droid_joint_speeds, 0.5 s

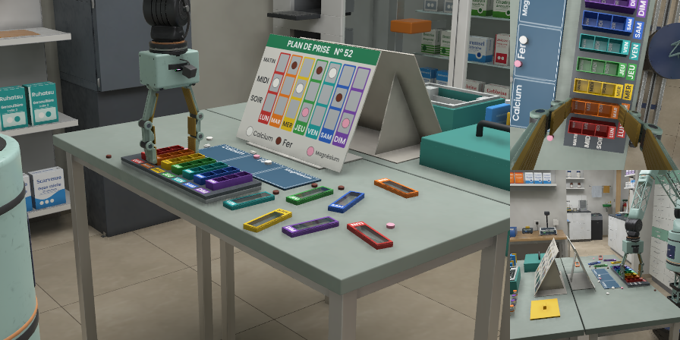R joints -32 51 106 0 22 122, 671 403 46, 0 0 -100, -100 0 0, 105. Torso joints 262. Base. Camera -242 -1112 546, 58 76 -30, 79 -61 -1

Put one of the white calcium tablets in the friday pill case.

[0.00, -0.02, 0.00, 0.00, 0.02, 0.00, 0.33, 0.000, 0.000, 0.000, 0.000]
